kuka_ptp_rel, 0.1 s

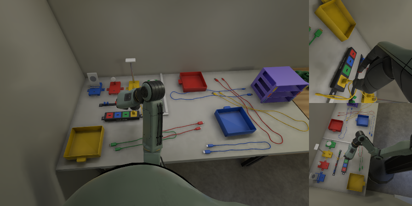R joints 18 17 128 40 -113 -69, 560 -34 125, 38 -15 -91, 36 93 0, 12, tips 20 34 149, 20 78 150, 8 52 90, -13 49 80. Torso joints 547. Base. Head -17 51. Camera 103 -22 720, 59 -18 -78, -29 -96 0

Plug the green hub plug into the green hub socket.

PTP_REL {A1 -1.17, A2 -1.09, A3 1.90, A4 -2.24, A5 0.72, A6 2.29}
GRIP(11.9)
